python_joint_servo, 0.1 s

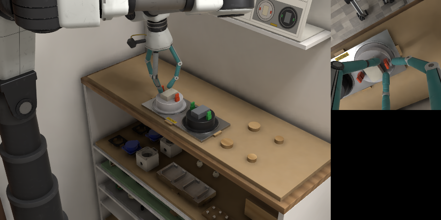R joints 87 30 -113 120 71 -71 62, 471 -38 939, 7 0 -100, 85 53 5, 27, tips 0 -19 199, 17 10 200, -17 10 199. Torso joints 495. Base. Camera -375 -1000 1688, 56 63 -55, 74 -67 -2
arm.servo_j([1.524, 0.528, -1.979, 2.092, 1.234, -1.233, 1.083])
arm.gripper.move(0.027)
arm.move_thumb(0.000, -0.019, 0.199)
arm.move_index(0.017, 0.010, 0.200)
arm.move_middle(-0.017, 0.010, 0.199)
torso.move(0.495)
base.move(0.000, 0.000, 0.000)

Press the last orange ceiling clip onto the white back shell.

arm.servo_j([1.522, 0.530, -1.980, 2.092, 1.231, -1.232, 1.083])
arm.gripper.move(0.025)
arm.move_thumb(0.000, -0.020, 0.199)
arm.move_index(0.017, 0.009, 0.200)
arm.move_middle(-0.016, 0.010, 0.199)
